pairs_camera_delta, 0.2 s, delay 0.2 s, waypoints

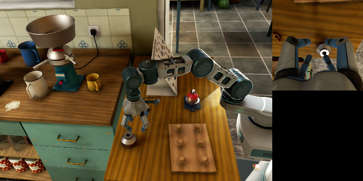R 4 153 1095, 8 77 63, -76 45 -46, 66, tips 0 -42 158, 42 0 158, 0 42 158, -43 0 158. Base. Camera 1769, -7 -77 -63

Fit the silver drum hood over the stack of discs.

position x=-41 y=+36 z=-13 rotation rx=+0.0 ry=-0.8 rz=+0.0 grip=+1 thumb thumb_x=+0 thumb_y=+0 thumb_z=+0 index index_x=+0 index_y=+0 index_z=+0 middle middle_x=+0 middle_y=+0 middle_z=+0 ring ring_x=+0 ring_y=+0 ring_z=+0 | base forward=+1 left=+0 turn_left=+0.0
